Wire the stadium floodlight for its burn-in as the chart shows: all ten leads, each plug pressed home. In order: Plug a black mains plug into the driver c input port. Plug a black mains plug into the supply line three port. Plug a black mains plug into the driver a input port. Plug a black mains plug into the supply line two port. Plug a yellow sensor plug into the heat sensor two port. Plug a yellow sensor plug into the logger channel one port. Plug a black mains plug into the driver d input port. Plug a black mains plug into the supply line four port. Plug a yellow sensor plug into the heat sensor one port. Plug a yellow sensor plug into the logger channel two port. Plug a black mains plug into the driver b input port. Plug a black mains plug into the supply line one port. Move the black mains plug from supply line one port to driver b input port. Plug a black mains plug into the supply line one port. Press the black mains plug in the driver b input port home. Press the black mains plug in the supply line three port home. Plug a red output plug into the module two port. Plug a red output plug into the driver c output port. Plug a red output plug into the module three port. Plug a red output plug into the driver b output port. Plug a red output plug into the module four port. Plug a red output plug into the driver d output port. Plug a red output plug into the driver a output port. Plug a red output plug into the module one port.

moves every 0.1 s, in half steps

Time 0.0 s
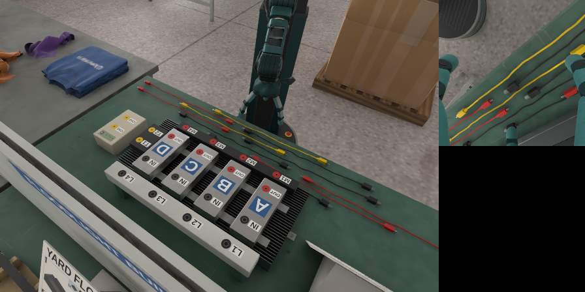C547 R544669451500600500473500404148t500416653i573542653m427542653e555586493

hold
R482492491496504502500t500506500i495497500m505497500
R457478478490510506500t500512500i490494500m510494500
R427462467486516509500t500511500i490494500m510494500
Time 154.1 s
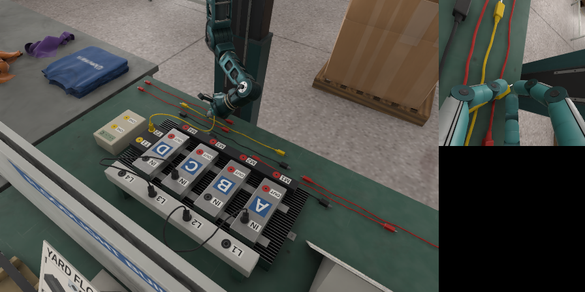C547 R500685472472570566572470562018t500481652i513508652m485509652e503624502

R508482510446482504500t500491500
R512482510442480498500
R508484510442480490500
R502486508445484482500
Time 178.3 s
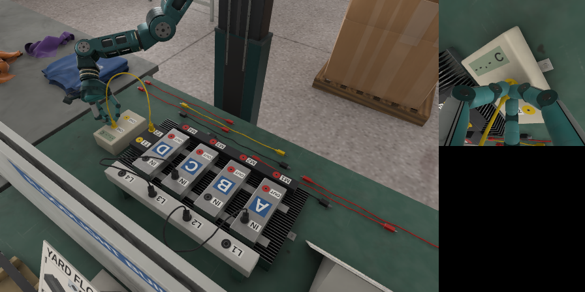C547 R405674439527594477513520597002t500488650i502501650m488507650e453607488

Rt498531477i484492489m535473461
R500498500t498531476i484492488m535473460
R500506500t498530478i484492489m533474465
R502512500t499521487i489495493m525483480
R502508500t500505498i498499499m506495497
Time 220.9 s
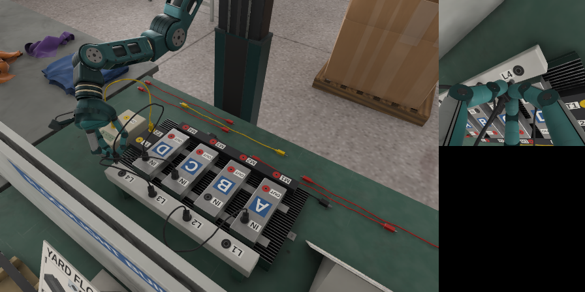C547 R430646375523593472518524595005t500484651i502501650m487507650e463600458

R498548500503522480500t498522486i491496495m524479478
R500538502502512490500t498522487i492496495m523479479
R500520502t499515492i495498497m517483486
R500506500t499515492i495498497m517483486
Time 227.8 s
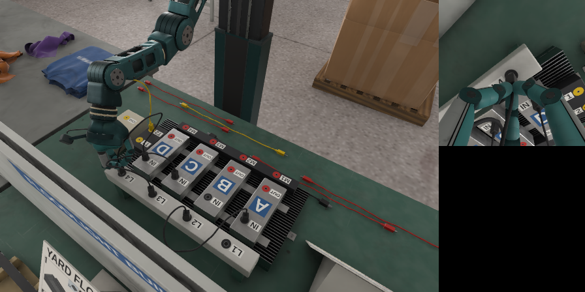C547 R433651373501600501522499598002t500492652i508505653m491505654e469594447

hold
R496504498
R496508498
R496514498
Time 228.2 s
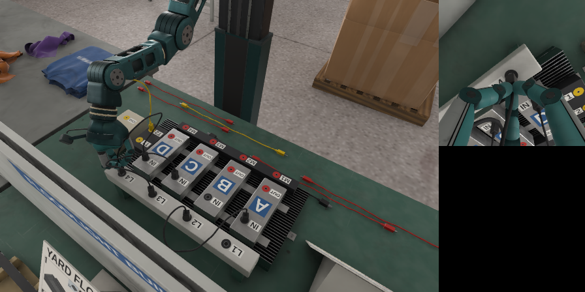C547 R433651372501600500522499598002t500492652i508505653m491505654e469593446

hold
R496514498500500502500
hold
hold
R498522500t500525483i466480470m535480469
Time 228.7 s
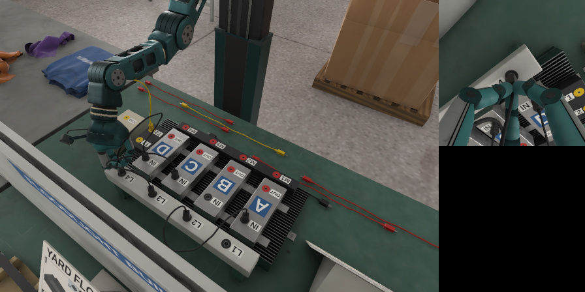C547 R433652372500600500522500598002t500492652i508505653m491505654e469593446

R500532500t500527481i464479466m537478465
R500538502m538478464
R500540500
Rt500527481i463479465
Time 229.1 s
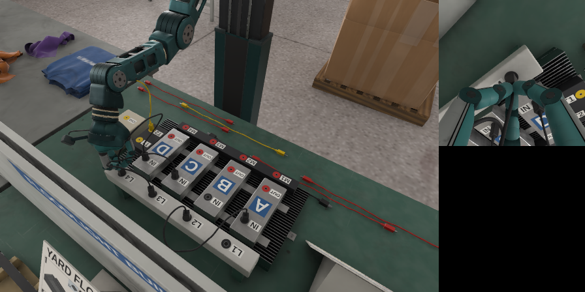C547 R433653373500600499522501597002t500492651i508505653m491505654e469593446

hold
hold
hold
R500516500
R500500502
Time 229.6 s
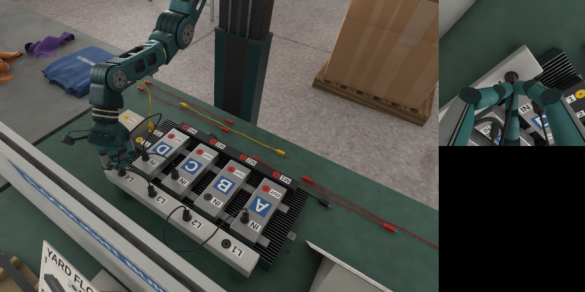C547 R433653373500600500522500598002t500492651i508505653m491505654e470594446

R500496500
R500494500
hold
hold
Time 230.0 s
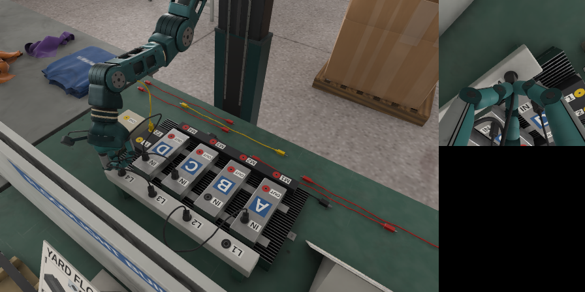C547 R433653373501600501522499597002t500493651i508505653m491505654e470595447

R500494500
hold
R500496500
R500502500
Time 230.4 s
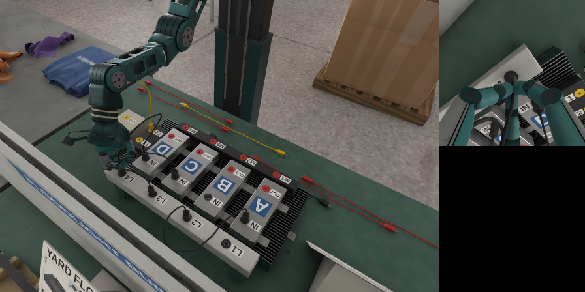C547 R433653373500600501522499597002t500493651i508505653m491505654e470595447

R500510500t500526481i464479466
R500508500t500518488i473484477m528484476
R500504500t500500497i493496492m508496491
Rt500486501i509505499m492505498
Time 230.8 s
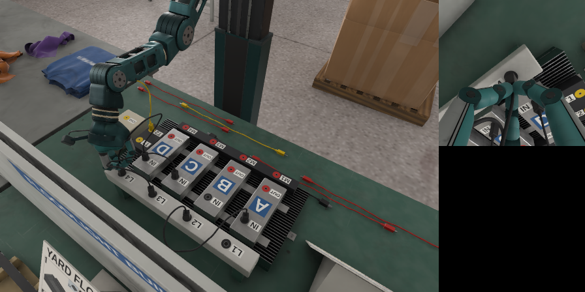C547 R433653373500600500522500597003t500492651i509505653m490505654e470594447

Rt500484502i512507500m489506499
Rt500484502i514508501m488507500
Rt500494501i507504501m493504501
Rt500499500i502501500m498501500
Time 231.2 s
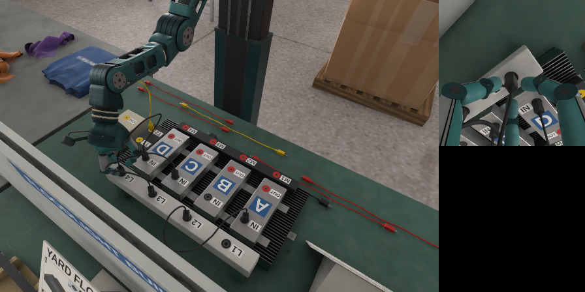C547 R433653373500600500522500597031t500475652i521512652m480512652e470595447

Rt500502500
R500500500
R500496500
R500488502
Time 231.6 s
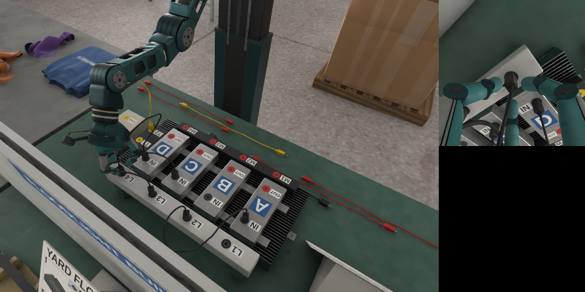C547 R433653373500600500522500597030t500477652i520512652m480512652e470595447

R500478502
R500470500
R498464500
R498460500t500498500i502501500m498501500
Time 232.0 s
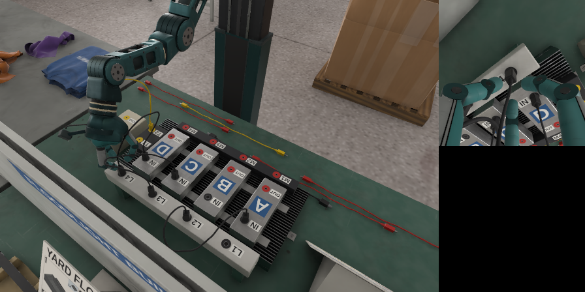C547 R433647373500600500522500598030t500477652i520512652m480512652e470595447

R496454502t500492500i507504500m493504500
R496448504t500487500i511506500m489507500
R494442504t500483500i514508500m485508500
R494440506t500482500i516509500m484509500
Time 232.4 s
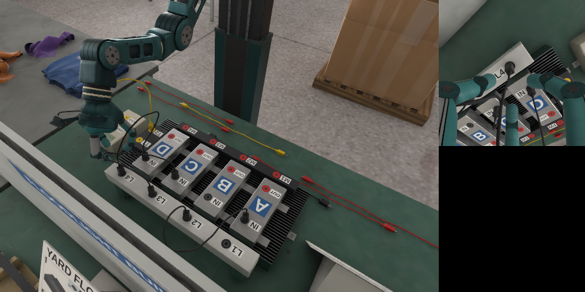C547 R433637373500600500522500598053t500464652i530517652m470517652e469593446

R492438506t500483500i516509500m484509500
R490438508
R488434508
R488434510
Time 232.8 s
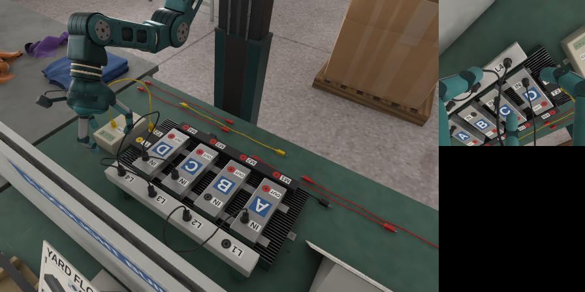C547 R430624375500600500522500597087t500448652i544526652m455526652e466590445

R488434510
R486436511
R484436511
R484438511
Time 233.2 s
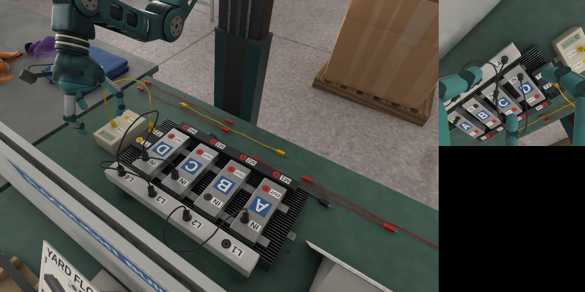C547 R427610377500600500522500597088t500448652i545526652m455526652e463585443

R484444511
R484450511
R486456511500500500500
R488462510
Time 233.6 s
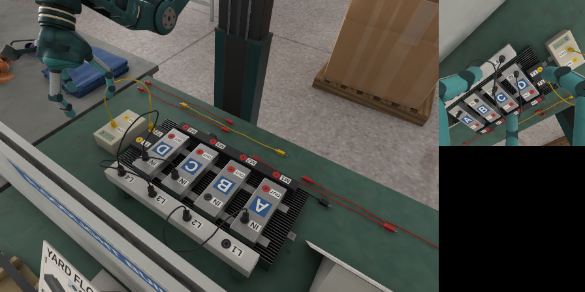C547 R424599379500600500522500598088t500448652i545526652m455526652e459579441

R492478506
hold
R500500500
hold
R502500500500498500500t500502500i498499500m502499500
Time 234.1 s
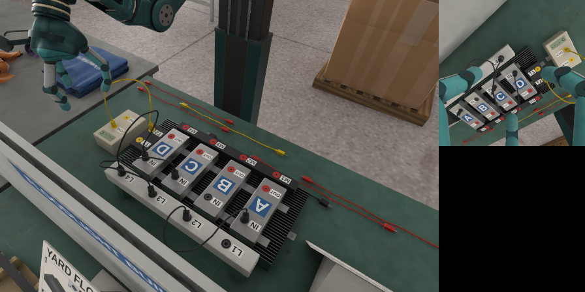C547 R423596380500600500522500598088t500448652i545526652m455526652e458577441

R522512503498486504500t500507500i494496500m506496500
R546528506496468508500t500512500i490494500m510494500
R574542511493450514500t500512500i490494500m510494500
R593550516491438518500t500512500i490494500m510494500
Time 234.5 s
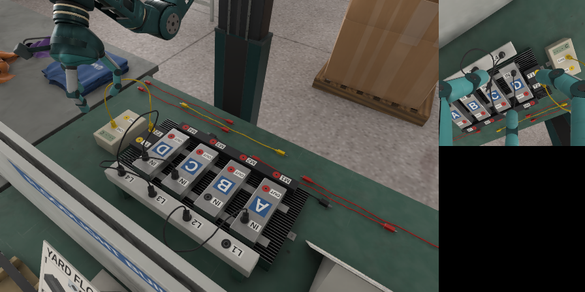C547 R431601381495600496502504600068t500458653i537521652m463521652e463586444

R603556520489434520500t500512500i490494500m510494500
R605558524489432522500t500512500i490494500m510494500
R605560526487430522500t500512500i490494500m510494500
R605560528487430522500t500511500i490494500m510494500
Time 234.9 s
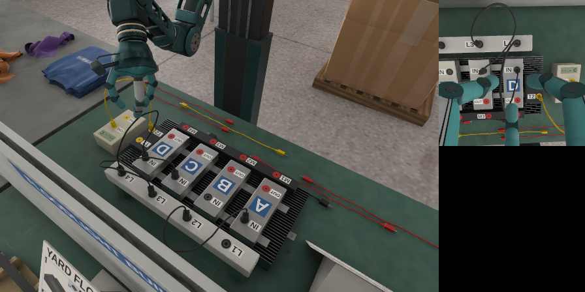C547 R452613386484597482454508588041t500473653i526515652m474515652e476604454

R605562530487430522500t500505500i496497500m504498500
R605562530485430519500t500503500i495497500m504497500
R605564530485430519500t500503499i497498499m503498499
R605564530483430517500t500510495i488493494m512493494
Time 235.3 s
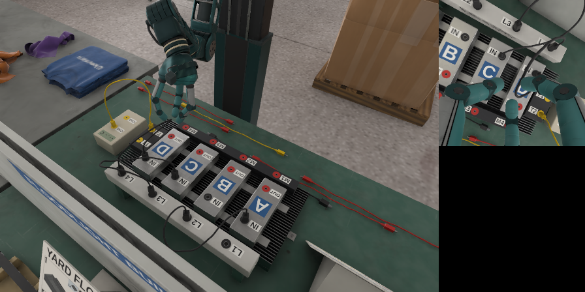C547 R474626392483591463416506554027t500479652i519511652m480511652e488616470

R605566532483430517500t500501500i499499500m502499500
R605566532481430515500t500505498i492495497m507496497
R605568534481430515500t500495503i505503503m495503503
R603570536479430513500i503502502m497502502
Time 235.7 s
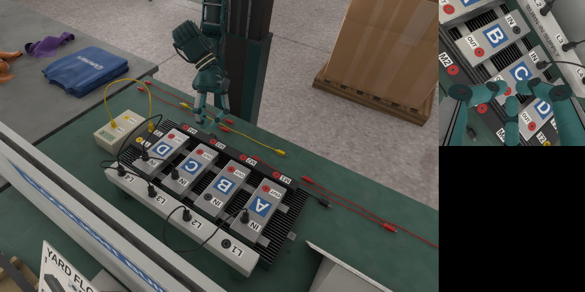C547 R496639398495584445400498506014t500484651i513507650m487508650e497623486

R603572536478430511500
R603572538478430511500
R601572540478430509500
R598574542476432507500
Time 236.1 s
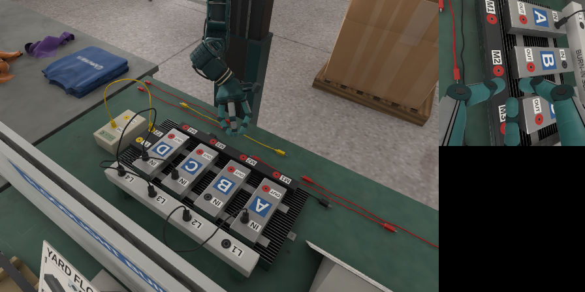C547 R518654406519574436410487459023t500480653i517510652m483510652e501624499

R598574544474432505500
R598574546474430507500
R594574544476430505500
R588572544476432505500
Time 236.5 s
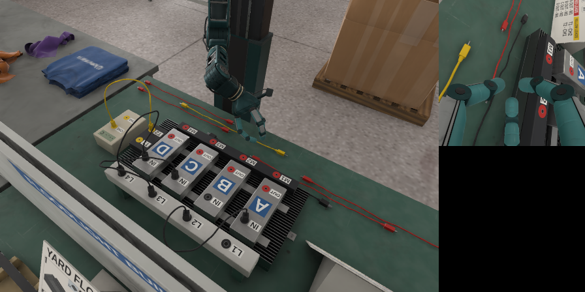C547 R537668415543565438436474428023t500480653i517510652m483510652e502624503

R579564537478438503500
R567556531482448503500
R549544518488464502500
R532536507492480502500
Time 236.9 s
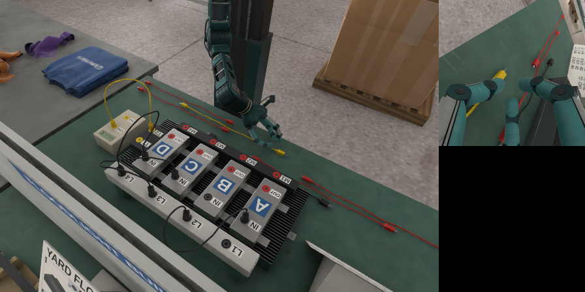C547 R554682423566558452471460413023t500480653i517510652m483510652e503624498

R516520501496490502500
R506508500
hold
hold
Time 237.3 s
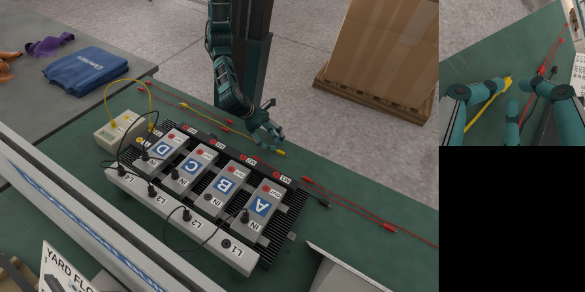C547 R557684423568557454475459412023t500480653i517510652m483510652e503624496

R504508494
R510520490502502500500
R512526488
R512526490
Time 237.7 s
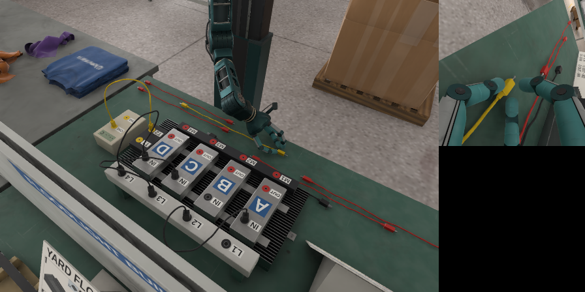C547 R558688421567558454475459412023t500480653i517510652m483510652e504624493

R510522490500502500500
R508518494
hold
R502510498t500502501i498499500m501499501
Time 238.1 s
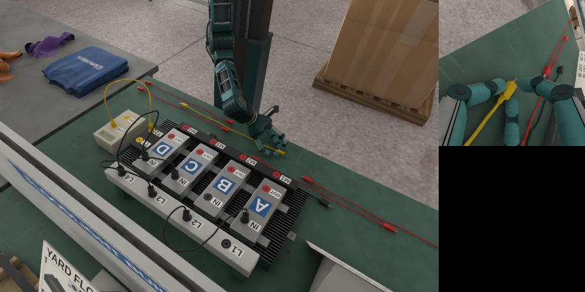C547 R560690420568557453474459413021t500482652i517510652m483510652e505623491

Rt500504501i496498500m503498501
Ri496497500
Rt500505500i495497500m504498500
Rt500499500i495497500m499501500
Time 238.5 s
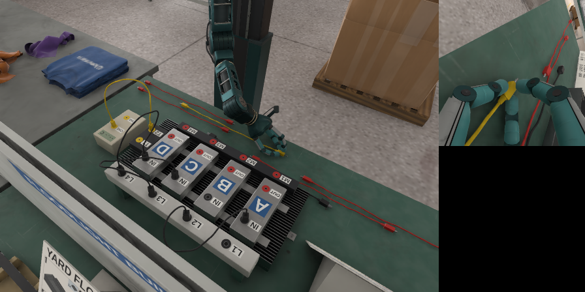C547 R560690420567557453474459413013t500486653i512507653m486508653e505623491

Ri495497500
Ri495497500
Ri495497499
Ri495497500
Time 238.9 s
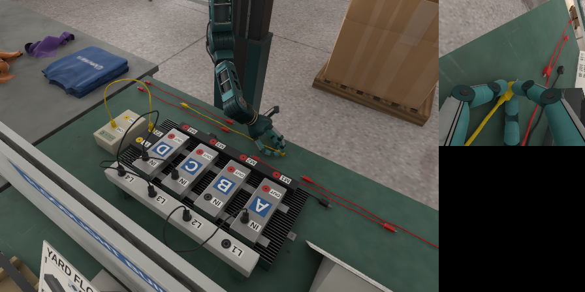C547 R560690420567557453474459413009t500485652i507504652m486508652e505623491

Rt500502499i497498498m502499499
Rt500505497i494497495m506496497
Rt500508496i491495493m510494495
Ri493496495
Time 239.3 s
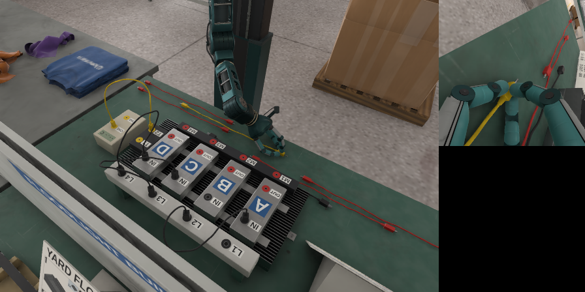C547 R560691420567557453474459413006t500486651i505503651m487508651e505623490

R498498504m509495496
R494492506t500507497
R488480508
R484472509t500505498i499499499m506496497
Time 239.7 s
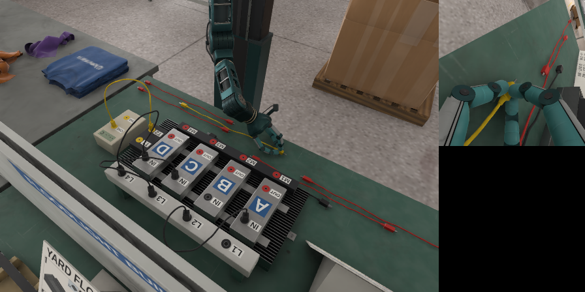C547 R558688421567558453474459412005t500486651i503502650m487508651e504624492

R481468513m506496497
R483470513i499500500m506496497
R490482508m506496497
hold
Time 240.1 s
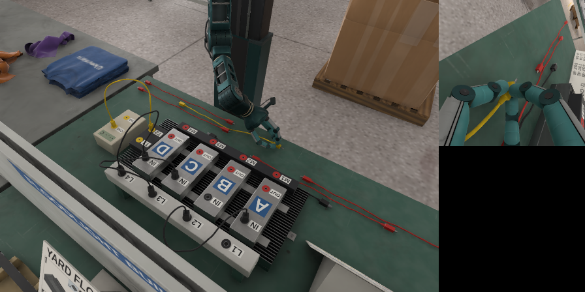C547 R556683423567558453474459412006t500486652i504502650m487508651e503624497

hold
hold
hold
Rt500508497i497498498m508494495
Rt500514493i489493493m516489490
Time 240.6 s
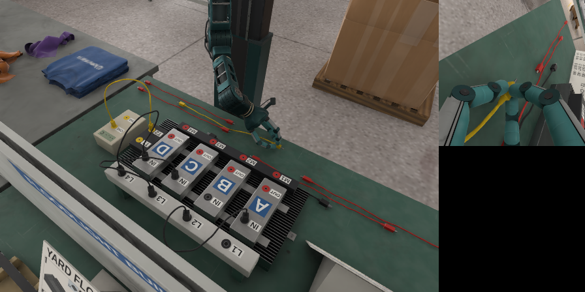C547 R556683423567558453474459412006t500486652i504502650m487508651e503624497

Rt500520488i482489485m524485482
Rt500520488i482489486m524484482
Ri484490487m524485482
Ri485491488m523484482
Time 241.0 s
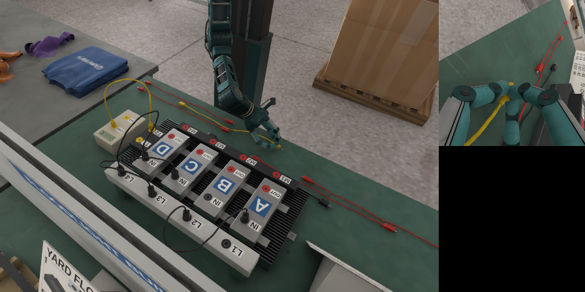C547 R556683423567558453474459412003t500487651i501501649m488507651e503624497

Rm523484482
Ri485491489m523484482
R496498500500502498500m523484482
R472484499504508494500i486491489m523484482
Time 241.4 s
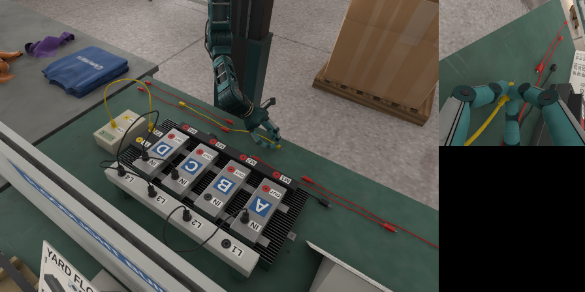C547 R555683423567557453473459413002t500487651i501501649m488507651e503624497

R442468498510518490500m523484482
R416454497515532485500t499520488i486492490m523483482
R402444494519542481500t499523486i483490487m526482479
R396438492521552479500t499525483i480488483m529480475
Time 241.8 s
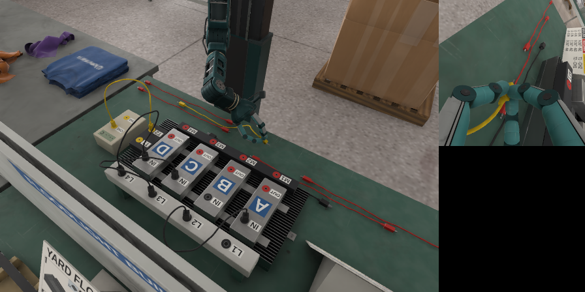C547 R540674422562556446452472417002t500487651i501501649m488507651e502624503

R394436488521558477500t499528481i477487480m532478471
R393440484521562475500t499528481m531478471
R393440480519564475500t499527481m531478471
R391442478519566475500t499527481i478487481m531478471
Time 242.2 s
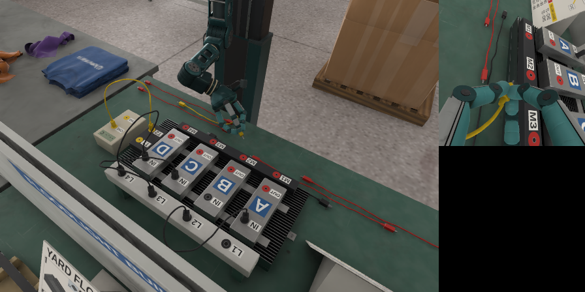C547 R517661418545556431419494442002t500488651i501501649m488507650e504624508

R389442478517564473500t499527481m531478471
R387442482517560473500t499527481m531478471
R386444486517558473500t499527481m531478470
R384446489519554473500t499527481i479488482m531478470
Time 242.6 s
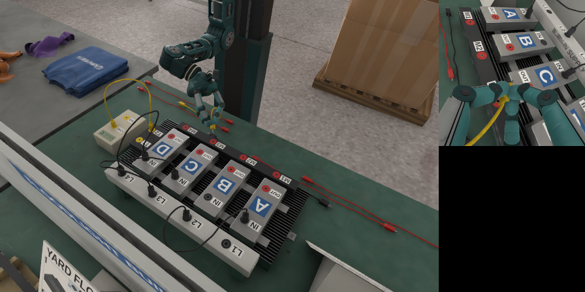C547 R493649414524560424403517482002t500488651i501501649m488507650e504624506

R382450493521550471500t499527481m531478470
R378454499525544469500t499528481m531477470
R378460503531542469500t499528481i479488483m531477470
R378468507539538468500t499528481i480488483m531477470
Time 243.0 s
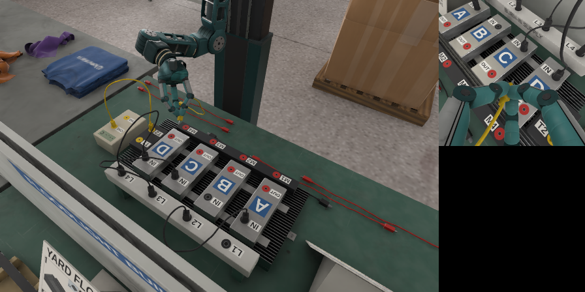C547 R468640413514570430409537519001t500488651i501501649m488507650e494624497

R380476509545536464500t499528480m532477469
R388488508548534462500t499525483i483490487m529478473
R400500504552534462500t499528480i480489483m532477469
R414514499552532462500t499528480i480489484m532477469
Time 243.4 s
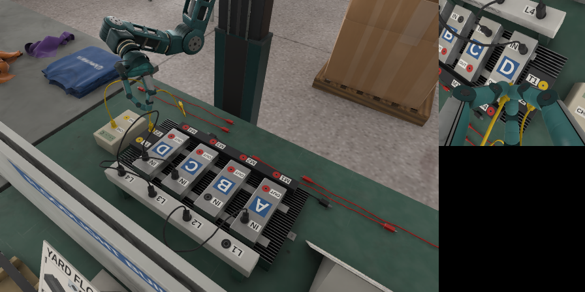C547 R445638415521586452430547554002t500488651i501501649m488507650e473617486

R428528495552532462500t499528480m532477469
R448550492549532466500t499528480m532477469
R466566491545528474500t499528480i481489485m532477469
R482574493537522481500t499528480m532476468
